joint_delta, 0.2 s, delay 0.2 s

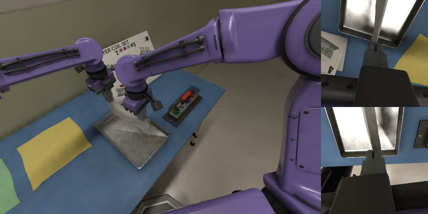R joints 149 2 43 101 -6 -69 25, 435 -8 187, 0 0 -100, 71 -70 0, 2. L joints 123 23 57 81 -28 -94 -61, 562 120 186, 0 0 -100, -71 70 0, 2. Torso joints 741. Base. Head -12 50. Camera 127 -17 602, 63 -13 -77, -21 -98 0

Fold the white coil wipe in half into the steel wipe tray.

R500497501498501499502501 L502504500503499501499500 B508500434
